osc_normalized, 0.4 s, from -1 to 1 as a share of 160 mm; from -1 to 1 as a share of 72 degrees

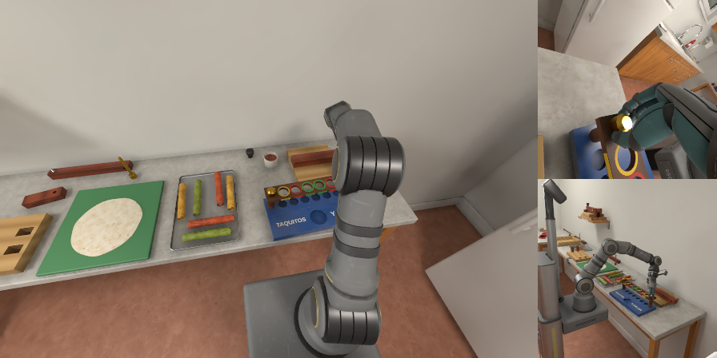R 415 -210 106, 0 0 -100, -76 -65 0, 19, tips 11 22 104, 19 54 105, 3 53 105. Base. Head -10 50. Camera 16 145 630, 63 -11 -77, -17 -99 0

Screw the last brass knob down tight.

[-0.002, -0.006, -0.001, 0.000, 0.000, -0.133, 0.89, 0.016, 0.068, -0.037, -0.005, -0.045, -0.026, 0.002, -0.019, -0.007, 0.000, 0.000, 0.000, 0.000, 0.000]
